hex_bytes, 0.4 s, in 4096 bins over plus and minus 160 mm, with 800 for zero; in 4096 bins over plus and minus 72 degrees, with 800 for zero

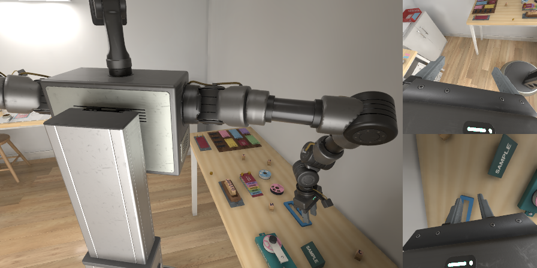R 419 669 615, 29 96 -2, -77 22 -60, 36. L -682 342 956, 60 61 53, 36 39 -85, 110. Base. Camera 1561, 0 46 89, 100 -1 0

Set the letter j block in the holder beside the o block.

CE76A19987348A3706AC7800800800800800800000800800800
